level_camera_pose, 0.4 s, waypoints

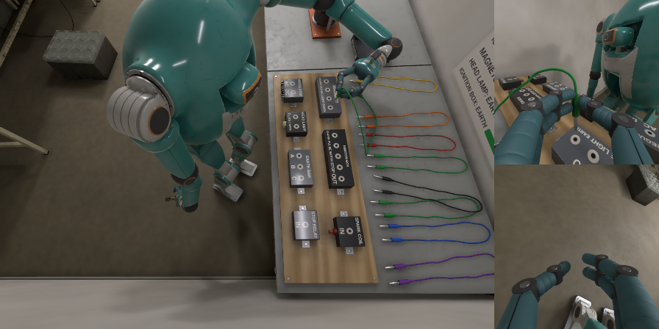R -435 1220 311, -54 74 40, 8 -43 90, 17, tips 0 -18 145, 12 16 146, -12 16 146. L 284 660 517, -76 8 -64, -65 -3 76, 5, tips 0 10 145, 12 -10 146, -12 -13 147. Base. Camera 1580, -5 93 36, 100 5 0
R391805328446574540508457590017t500500500i500500500m500500500 L571665379424508436435497576005t500500500i500500500m500500500 B500500500

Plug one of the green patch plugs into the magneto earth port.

Ri500500501m500500501 L569668379424503436436504576000t500487494i500510496m500511496
